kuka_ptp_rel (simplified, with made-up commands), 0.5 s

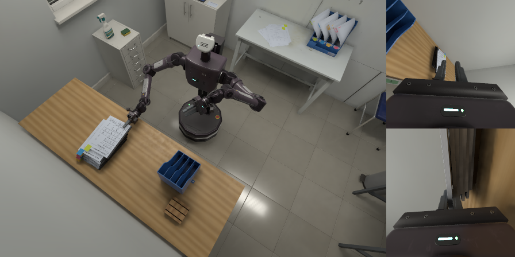R joints 30 54 -50 88 27 -19 -32, 715 -356 868, 100 -7 -1, -1 0 -100, 9. L joints 107 62 -66 115 -51 -4 0, 565 105 1227, 77 -59 -25, -7 -47 88, 22. Torso joints 594. Base. Camera 1116 398 2256, -41 -18 -89, -46 89 3

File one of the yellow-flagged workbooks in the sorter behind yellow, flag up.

R: PTP_REL {A1 0.64, A2 1.39, A3 1.06, A4 2.29, A5 -1.72, A6 -1.81, A7 0.41}
R: GRIP(0.0)
L: PTP_REL {A1 0.02, A2 0.08, A3 0.04, A4 0.11, A5 -0.02, A6 0.00, A7 0.06}
